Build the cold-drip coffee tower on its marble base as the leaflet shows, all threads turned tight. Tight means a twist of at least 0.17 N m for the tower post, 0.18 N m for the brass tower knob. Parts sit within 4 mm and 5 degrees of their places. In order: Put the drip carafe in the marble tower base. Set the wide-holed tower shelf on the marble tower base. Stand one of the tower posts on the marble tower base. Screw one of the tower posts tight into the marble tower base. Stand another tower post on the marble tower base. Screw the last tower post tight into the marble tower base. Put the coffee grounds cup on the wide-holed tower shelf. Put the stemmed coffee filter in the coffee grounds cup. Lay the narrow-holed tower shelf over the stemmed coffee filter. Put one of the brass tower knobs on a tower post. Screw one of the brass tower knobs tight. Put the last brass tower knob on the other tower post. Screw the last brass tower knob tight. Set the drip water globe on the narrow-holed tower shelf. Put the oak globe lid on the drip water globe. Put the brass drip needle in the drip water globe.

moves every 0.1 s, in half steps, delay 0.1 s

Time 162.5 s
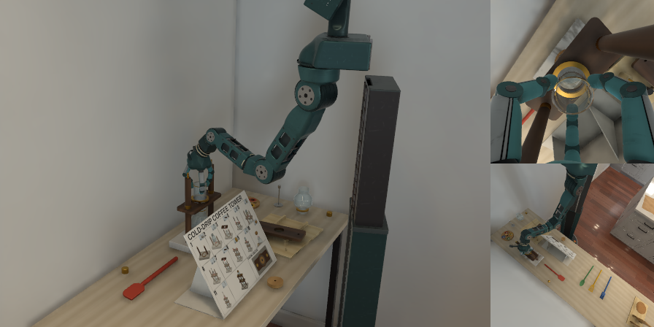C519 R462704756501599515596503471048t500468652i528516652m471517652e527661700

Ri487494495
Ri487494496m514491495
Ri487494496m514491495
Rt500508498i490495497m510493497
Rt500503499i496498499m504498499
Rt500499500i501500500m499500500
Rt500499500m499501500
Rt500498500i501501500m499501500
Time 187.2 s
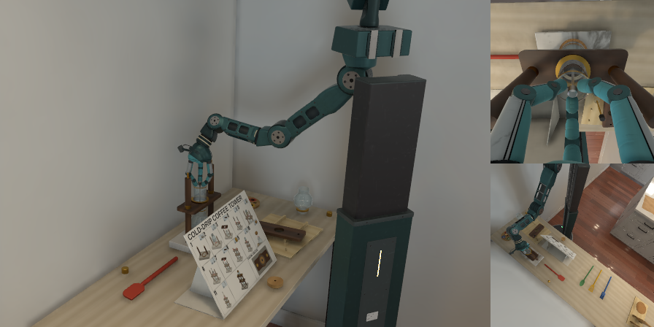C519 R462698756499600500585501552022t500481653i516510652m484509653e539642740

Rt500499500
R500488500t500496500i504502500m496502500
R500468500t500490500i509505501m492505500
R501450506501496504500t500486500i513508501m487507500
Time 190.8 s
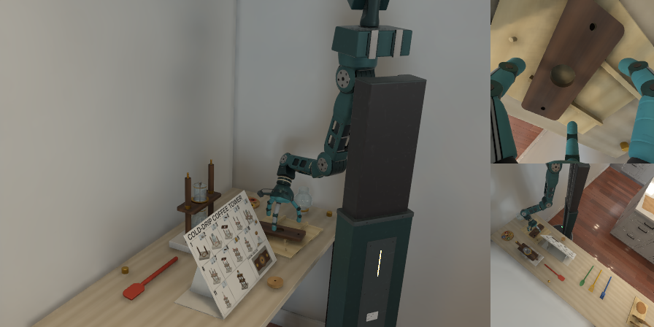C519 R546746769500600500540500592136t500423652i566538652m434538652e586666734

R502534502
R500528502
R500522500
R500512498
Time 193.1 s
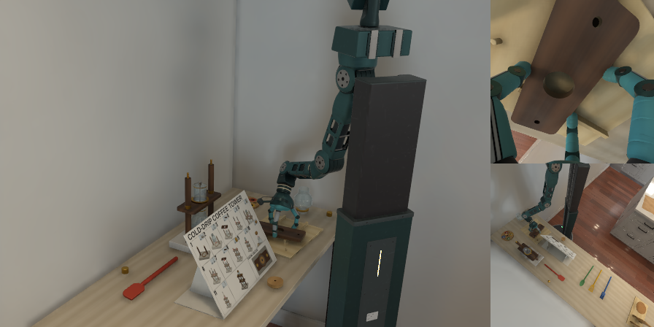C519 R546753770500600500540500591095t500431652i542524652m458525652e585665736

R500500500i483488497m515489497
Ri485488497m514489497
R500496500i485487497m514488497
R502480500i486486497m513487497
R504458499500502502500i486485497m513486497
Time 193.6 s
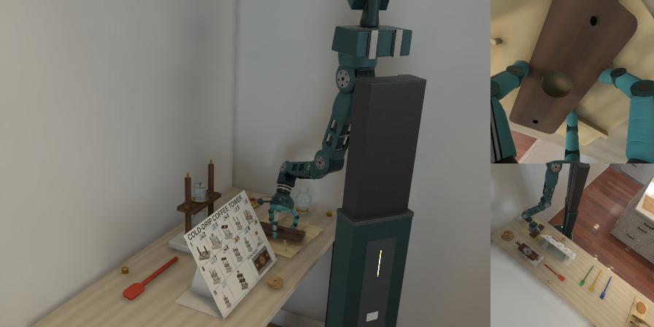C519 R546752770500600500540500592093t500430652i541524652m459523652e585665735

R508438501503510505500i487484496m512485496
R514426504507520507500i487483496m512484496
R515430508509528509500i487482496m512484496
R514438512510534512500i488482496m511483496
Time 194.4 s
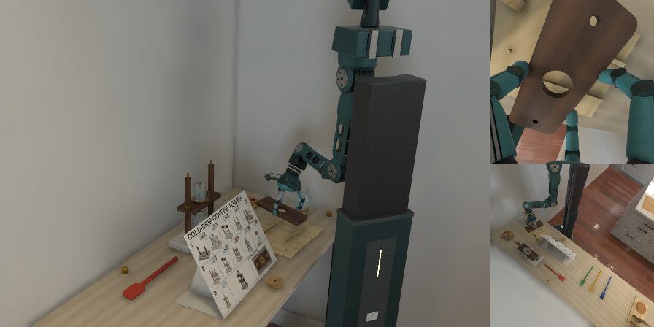C519 R550728774489599512569499572093t500430652i541524652m459523652e596668718

R514446524508536511500i491481496m508482497
R514442526506536511500i492481496m507482497
R516438531506536511500i492480496m507482497
R515434533504538513500t500531500i493480497m506481497
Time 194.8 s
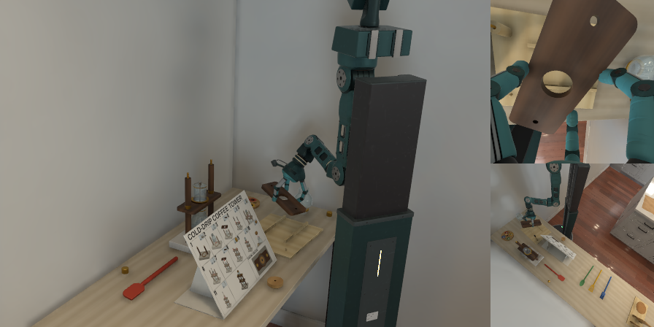C519 R553716779485597521586502551094t500430652i541524652m459524652e598668714

R515432535502538510500i493481497m506481497
R517432537502538510500i493481497m506481497
R516432539502538510500i493481497m507481497
R516432541500538510500i492480497m507481497
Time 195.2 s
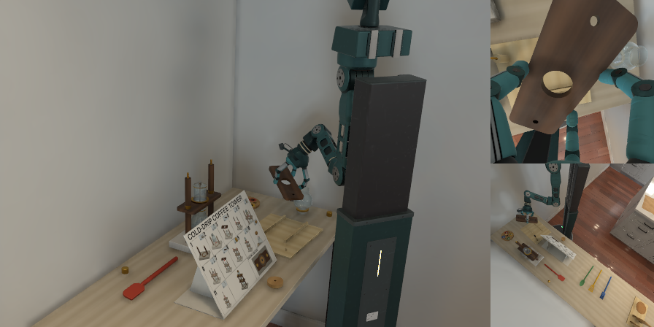C519 R557702787484595527596509526094t500430652i541524652m459524652e597668715

R514434541500538510500i492480497m506481497
R514434541500538510500i492480497m506481497
R514436539500538510500i492480497m506481497
R516436539498538510500i492480497m506481497
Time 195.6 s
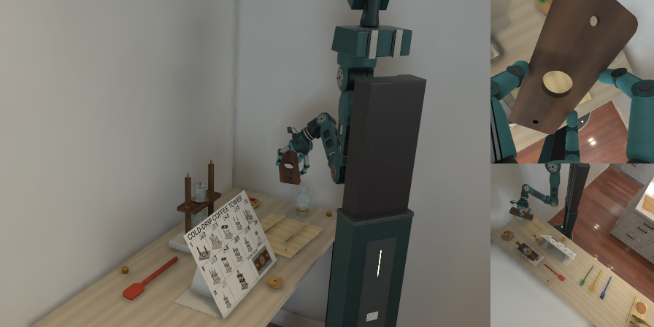C519 R560688795485594531599516499094t500430652i541524652m459524652e596668721

R516436541498538512500i492480497m506481497
R516436543498538512500i492480497m506481497
R514436541500536512500i492480497m506481497
R514438539500536510500i492480497m506481497
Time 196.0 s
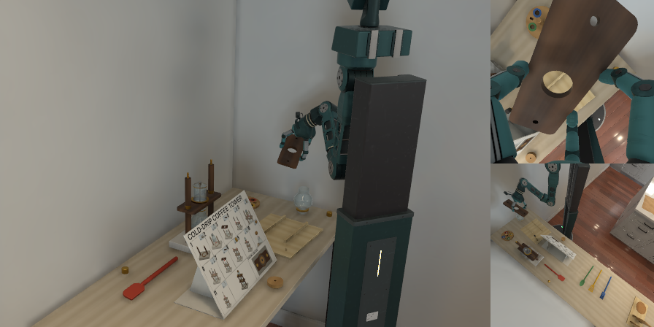C519 R563675804486593534593524473094t500430652i541524652m459524651e595667730

R513444534499532508500i492480497m506481497
R512454530499526508500i492480497m506481498
R509466522501520506500i492480497m506481498
R506476515501514504500i492480497m506481498
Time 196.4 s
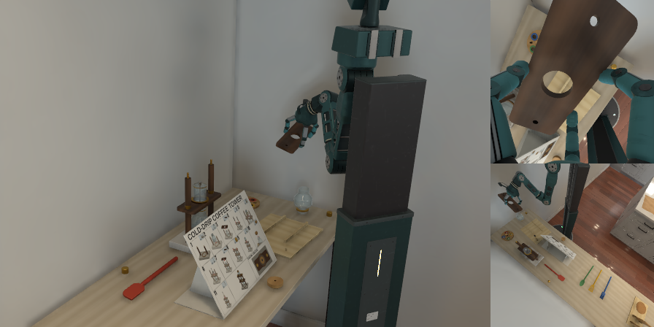C519 R565665811488593536584529454094t500430652i541524652m459524651e594665738

R503486507i492481497m506481497
Ri492481497m506481497
R500498500500500500500i492481497m506481497
Ri492480497m506481498
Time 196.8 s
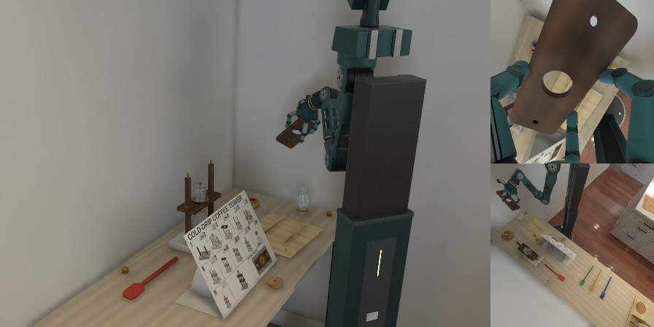C519 R566662812488592537581530450094t500430652i541524652m459524651e593665740

Ri492480497m506481498
Ri492480497m506481498 B495500506
Ri492481497m506481498 B487500515
Ri492481497m506481498 B477499528
R502496490i492481497m506481498 B467499539
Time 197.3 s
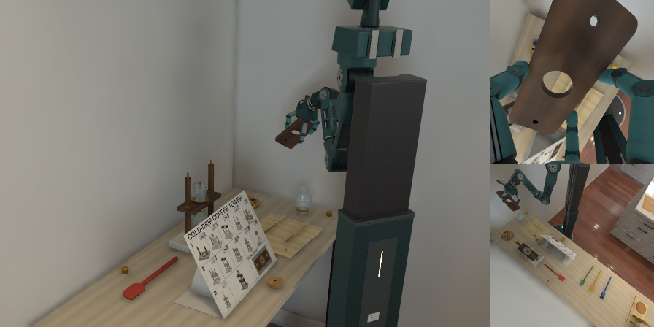C519 R564663809487592536582530452094t500430652i541524652m459524651e594665735

R500496490i492480497m506481497 B458498549
Ri492481497m506481497 B450497558
R502496494i492481497m506481498 B444497566
Ri492480497m506481498 B438496572
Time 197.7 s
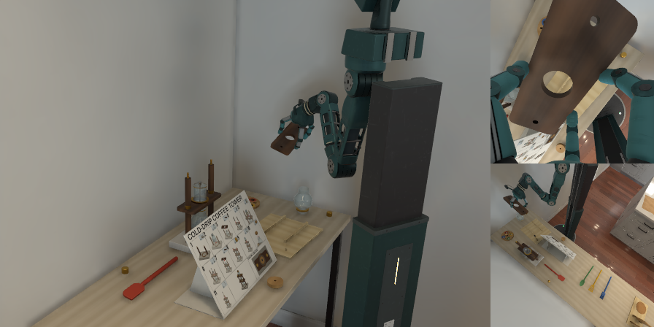C519 R556662785482592534589530465094t500430652i541524652m459524651e596665715

R503498499i492480497m506481498 B434495577
Ri492481497m506481498 B431495582
Ri492481497m506481498 B429495581
Ri492481497m506481497 B429495582
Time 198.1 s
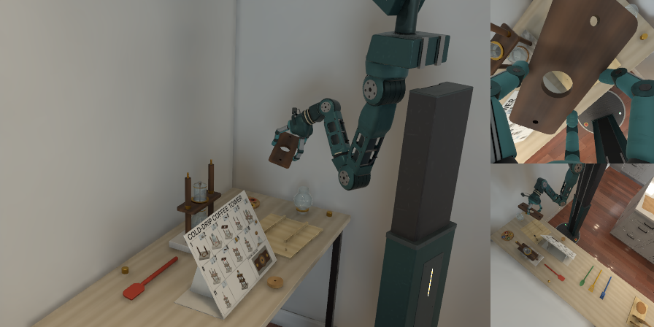C519 R551662747475592529594530485094t500430652i541524652m459524652e606665688

Ri492481497m506481497 B430494582
Ri492481497m506481497 B433495579
Ri492480497m506481498 B437495572
Ri492480497m506481498 B443496565
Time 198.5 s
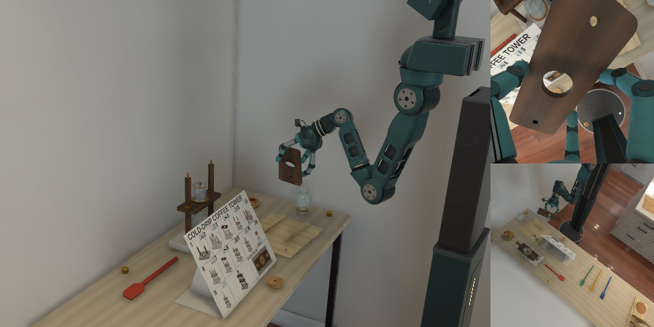C519 R555662708469592523595530508094t500430652i541524652m459524651e621665664

Ri492480497m506481498 B449497559
Ri492481497m506481498 B457497549
Ri492481497m506481498 B465498540
R498502504i492481497m506481498 B475498528
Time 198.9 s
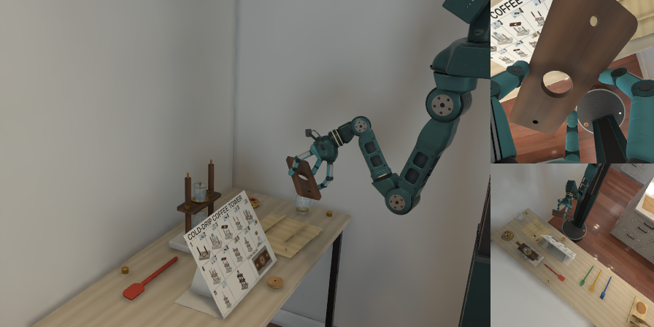C519 R563662681465592517592530524094t500430652i541524652m459524651e635665650

Ri492481497m506481498 B485499516
R496502505i492481497m506481497
R494502506i492481497m506481497 B504499505
Ri492481497m506481498 B515499508
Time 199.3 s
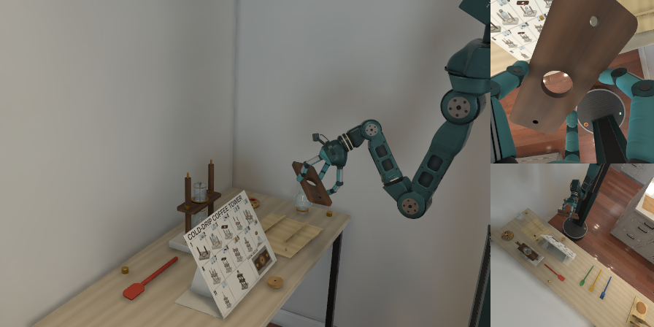C519 R567662676465592516591531527094t500430652i541524652m459524651e638665648

Ri492480497m506481498 B525499515
Ri492480497m506481498 B535500522
R493502500i492481497m506481498 B543501527
Ri492481497m506481498 B551501529
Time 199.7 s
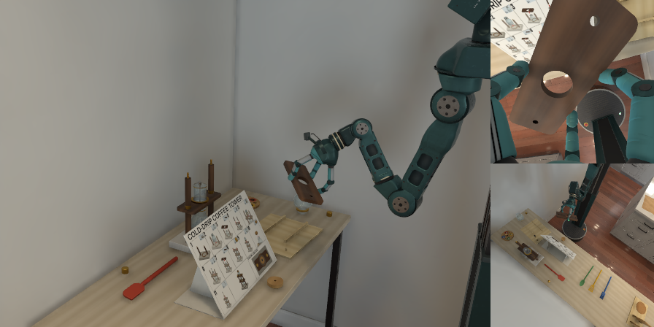C519 R555662677464592515590531530094t500430652i541524652m459524652e624665651

Ri492481497m506481498 B558501530
Ri492481497m506481497 B564502532
Ri492481497m506481497 B568503535
Ri492481497m506481497 B571503535
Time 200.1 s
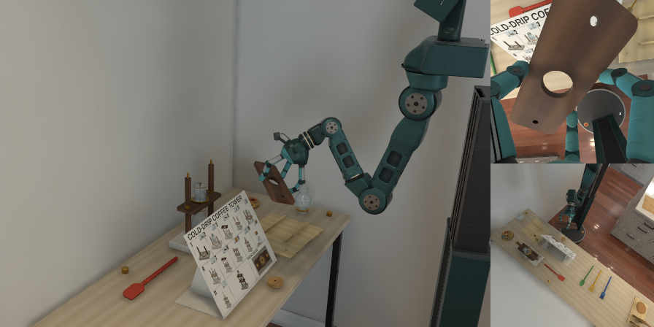C519 R528662675463592512588530536094t500430652i541524652m459524651e598665655

Ri492480497m506481498 B573503534
Ri492480497m506481498 B573503533
Ri492480497m506481498 B571503532
Ri492481497m506481498 B569503530
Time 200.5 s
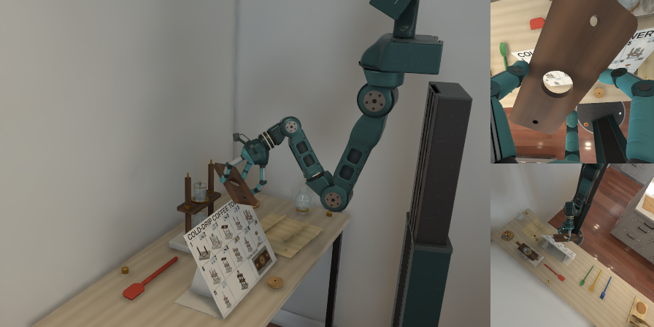C519 R495662670463592508584530545094t500430652i541524652m459524651e568665657

Ri492481497m506481498 B565503528
Ri492481497m506481498 B558502525
Ri492481497m506481498 B552502520
Ri492481497m506481497 B544502517
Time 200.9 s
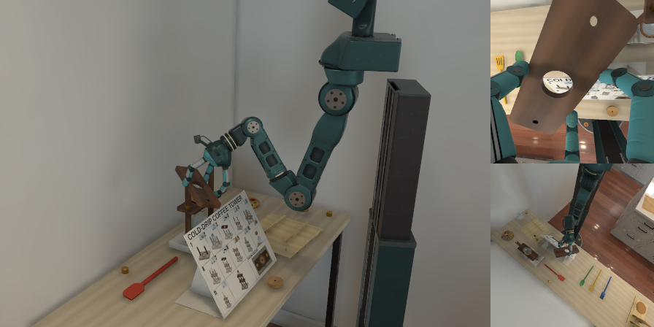C519 R467663663462592505580530551094t500430652i541524652m459524652e542665656

R506496500i492481497m506481497 B535502514
Ri492481497m506481498 B526501509
Ri492480497m506481498 B516501503
Ri492480497m506481498
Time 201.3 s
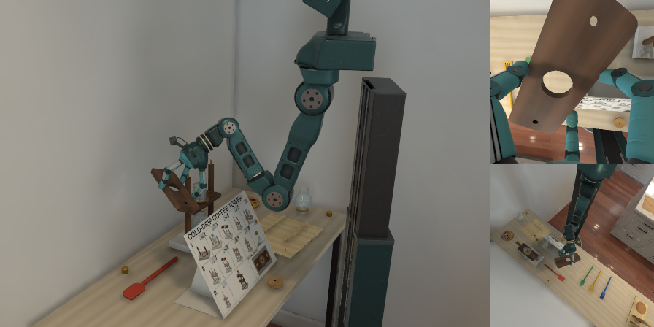C519 R453662659462592504578530554094t500430652i541524652m459524652e530665655

Ri492481497m506481498
Ri492481497m506481498
Ri492481497m506481498
Ri492481497m506481497
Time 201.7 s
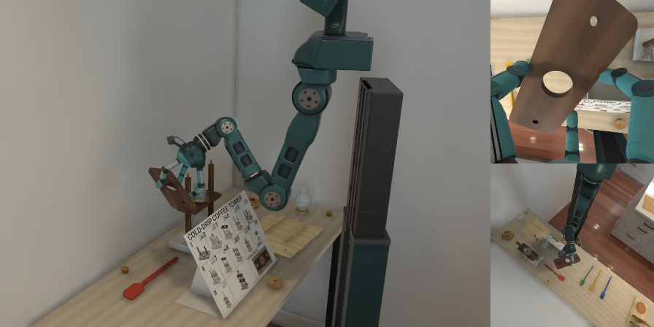C519 R454662659462592504578530554094t500430652i541524652m459524652e530665655

Ri492481497m506481497
Ri492481497m506481497
Ri492480497m506481498
Ri492480497m506481498
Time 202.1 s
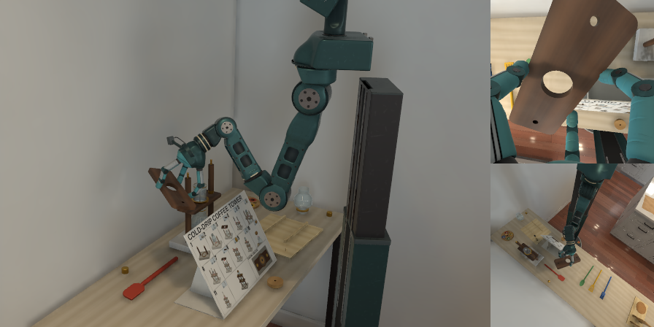C519 R453662659462592504578530554094t500430652i541524652m459524651e530665655

Ri492481497m506481498
Ri492481497m506481498 B500500500
R498498515500504500500i492481497m506481498
R498498538500512500500i492481497m506481498
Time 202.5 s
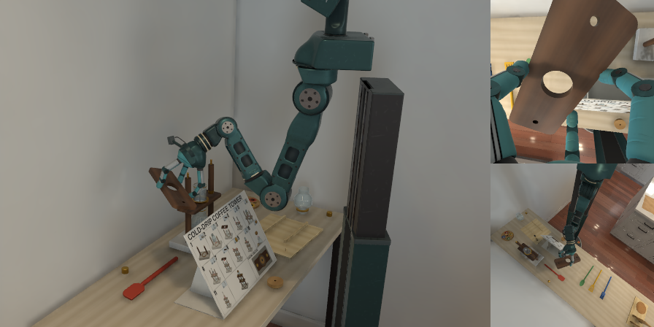C519 R453662659462592504578530554094t500430652i541524652m459524652e530665656

R497496569498522501500i492481497m506481498
R497494592498528499500t500532500i492481497m506481498
R497492606498532499500i492481497m506481497
R496490611498534499500i492481497m506481497
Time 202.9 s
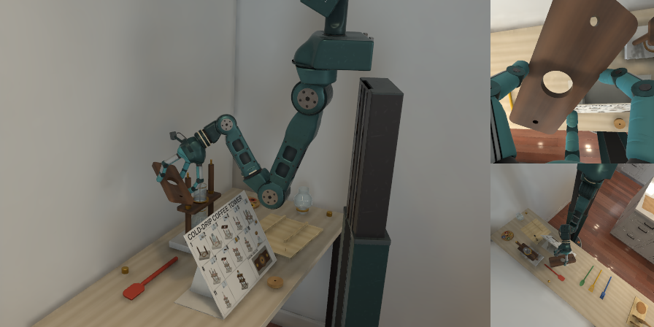C519 R453661674463593509586530541094t500430652i541524652m459524652e528663661

R494490611498536499500i492481497m506481497
R495488613498536501500i492480497m506481498
R494488611498534501500i492480497m506481498
R494486611498534499500i492481497m506481498
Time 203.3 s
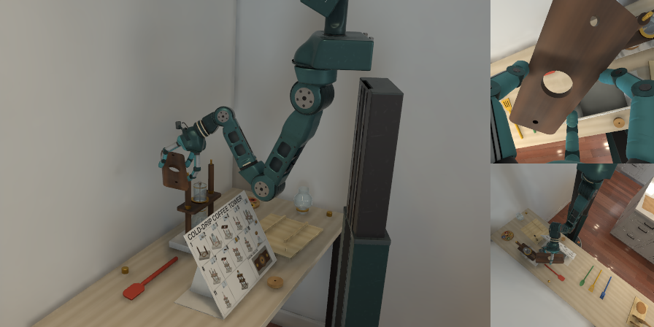C519 R452659698467593515594531517094t500430652i541524652m459524651e523660669

R494490611495534495500i492481497m506481498
R492494612492532494500i492481497m506481498
R491500614489532490500i492481497m506481498
R488504613489532488500i492481497m506481498
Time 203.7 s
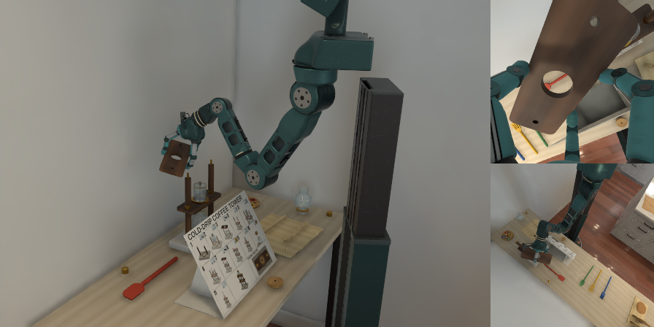C519 R450658721474595517596527493094t500430652i541524652m459524652e517653681

R488510613486532487500i492481497m506481497
R488512613486532485500i492481497m506481497
R490518610484530486500i492481497m506481498
R489522606484528486500i492480497m506481498
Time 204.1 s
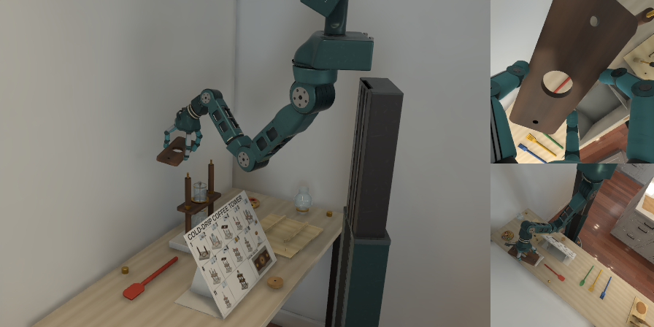C519 R448660744488599511594515469094t500430652i541524652m459524651e509640695

R489530594486524487500i492480497m506481498
R491532577489520488500i492481497m506481498
R494534549494514491500i492481497m506481498
R496530526497508497500i492481497m506481498
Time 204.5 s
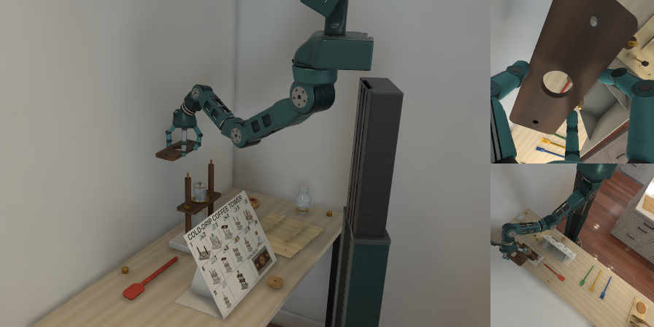C519 R447667763499600501588502453094t500430652i541524652m459524652e505625706

R498522509i492481497m506481497
R499510502i492481497m506481497
Ri492481497m506481498
Ri492480497m506481498
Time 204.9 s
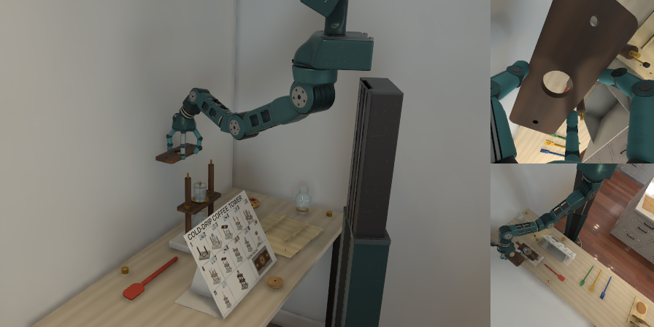C519 R447671765500600500587500451094t500430652i541524652m459524651e504624706

Ri492480497m506481498
Ri492481497m506481498
Ri492481497m506481498
Ri492481497m506481498
Ri492481497m506481497
R501498498i492481497m506481497
Ri492481497m506481498
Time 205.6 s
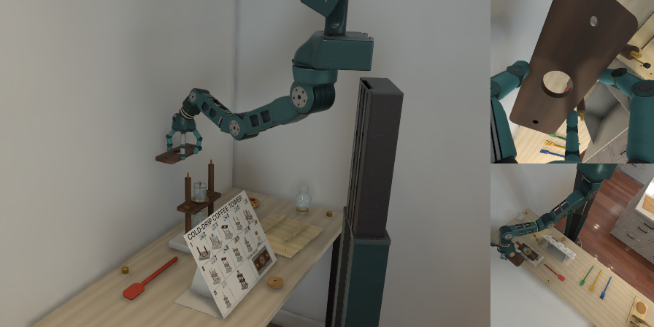C519 R447671765499600500587501451094t500430652i541524652m459524651e504625706

Ri492481497m506481498
Ri492481497m506481498
Ri492481497m506481498
R504500499i492481497m506481498
R520500491i492481497m506481498
R538500480i492481497m506481497
R553500472500498500500i492481497m506481497
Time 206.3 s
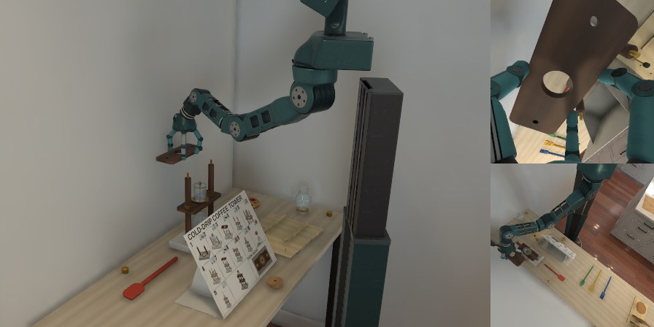C519 R449671763499600500587501451094t500430652i541524652m459524652e507630704

R560498468i492481497m506481498
R562500467499498498500i492481497m506481498
R560502470499498498500i492481497m506481498
R549510475i492481497m506481498
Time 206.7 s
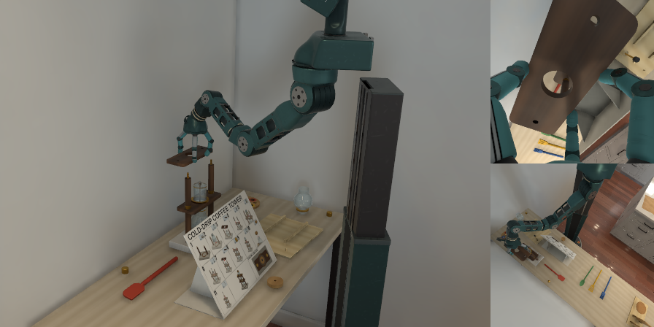C519 R461671757500600501588501452094t500430652i541524652m459524652e515640699

R539516482498498499500i492481497m506481498
R522522490i492481497m506481498
R507522496i492481497m506481497
R499516498i492481497m506481497
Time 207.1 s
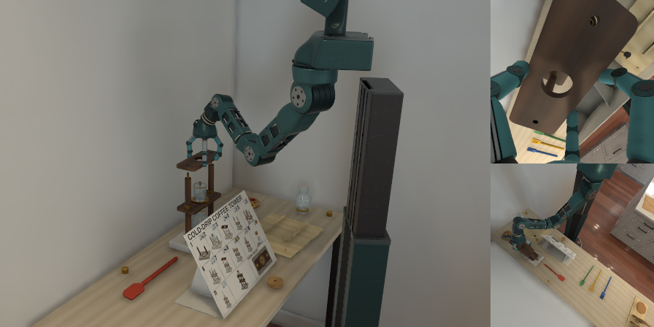C519 R468674754500600500588500453094t500430652i541524652m459524652e519645697

R498506501i492481497m506481498
Ri492481497m506481498
Ri492481497m506481498
Ri492481497m506481498
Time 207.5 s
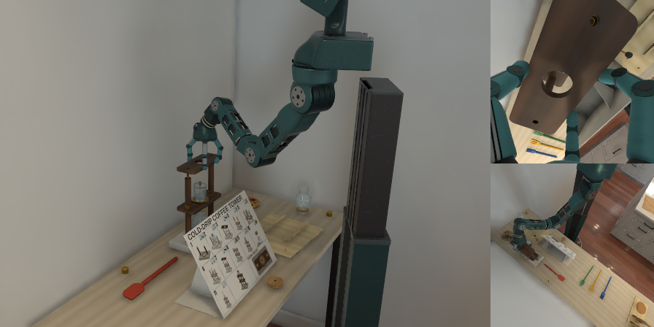C519 R468676754500600500588500453094t500430652i541524652m459524652e519645697

Ri492481497m506481498
Ri492481497m506481498
R499504498i492481497m506481497
R499510498i492481497m506481497
R499514498i492481497m506481498
R500514500i492481497m506481498
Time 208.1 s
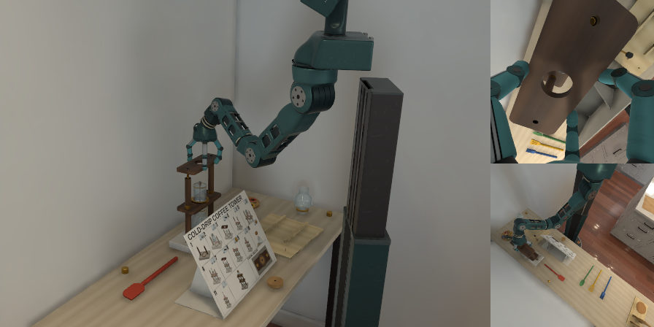C519 R468677754500600500588500453094t500430652i541524652m459524652e519646696

R500514500i492481497m506481498
R500514500i492481497m506481498
R499512498i492481497m506481498
R501512498i492481497m506481498
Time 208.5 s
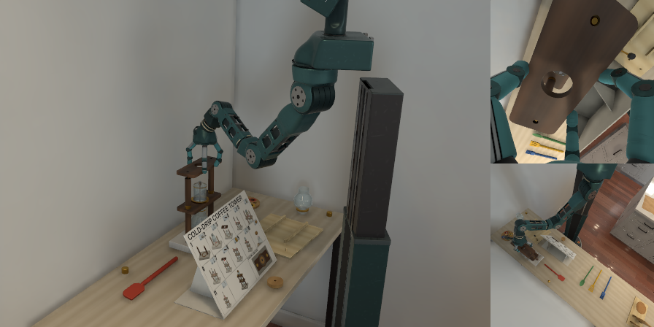C519 R468680754500600500588500453094t500430652i541524652m459524652e519646695

R502512499i492481497m506481498
R500512500i492481497m506481497
Ri492481497m506481497
R500502500i492481497m506481498
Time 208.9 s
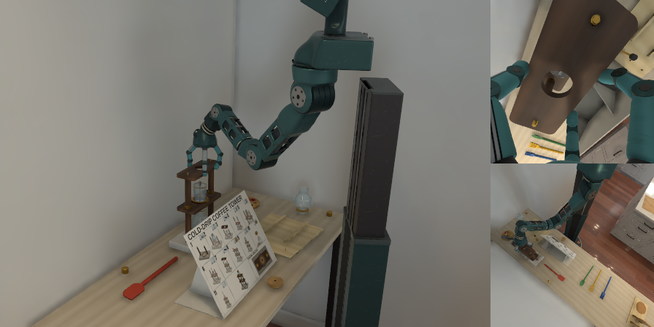C519 R468683754500600500588500453094t500430652i541524652m459524652e520647695

Ri492481497m506481498
Ri492481497m506481498
Rt500523501i493487499m505488499
Rt500506501i498496500m501496500
Rt500499500i501500500m499500500
Rt500499500i501501500m499501500
Rt500499500i502501500m498501500
Rt500499500i502501500m497501500
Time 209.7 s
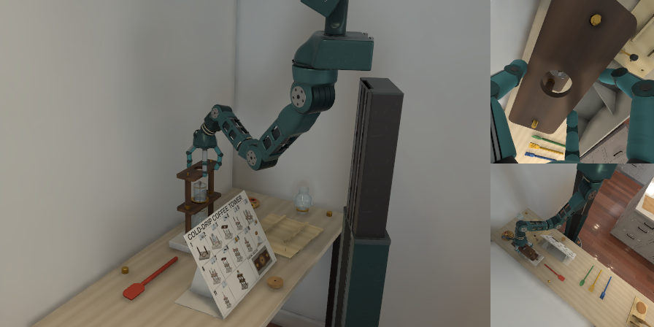C519 R468683754500600500588500453099t500426651i543525652m457525652e520647695

Rt500497500i508505500m492505500
Rt500495500i518511500m482510500
Rt500493501i520512500m481511500
Rt500497501i513508500
Rt500502501i505503500m494503500
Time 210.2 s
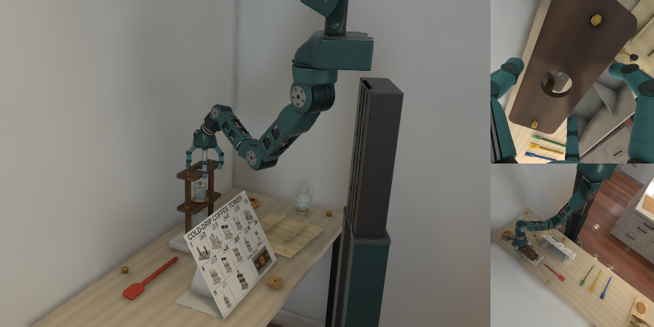C519 R468683754500600500588500453131t500419652i561535652m440535652e520647695

Rt500505500
Rt500505500
Rt500504500
R500496500
R498480501
R496460501t500503500i497498500m503498500
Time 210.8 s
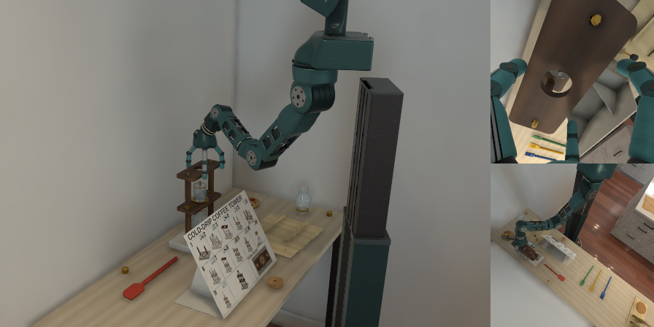C519 R468683754500600500588500453131t500426652i564537652m436537652e520646695

R496442501502500501500t500508500i492495500m508495500
R498436501503500503500t500511500i489494500m511494500
R500438500t500510500i489494500m511494500
R504448499i489494500m511494500
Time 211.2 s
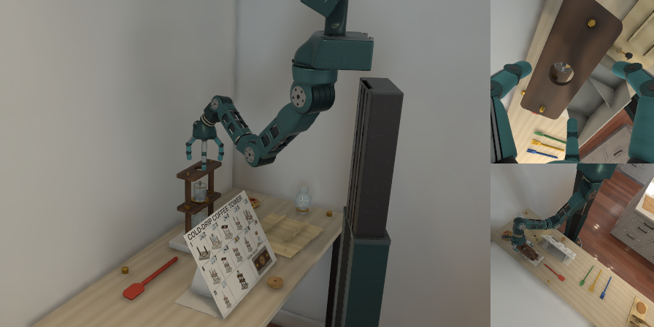C519 R467671754498600501588502453111t500435652i555532652m445532652e518644698

R503460497499500498500t500505500i489494500m511494500
R503472497497500497500t500505500i489494500m511494500
R501486498t500507500i490494500m511494500
Rt500509500i490494500m510494500
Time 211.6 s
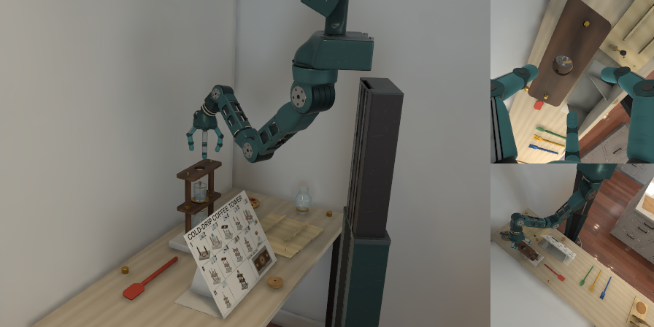C519 R468663754500600500588500453087t500442652i542524652m458524652e516641700

R500500500t500509500i490494500m510494500
Rt500511500i490494500m510494500
Rt500512500i490494500m509495500
Rt500512500i496497500m504498500
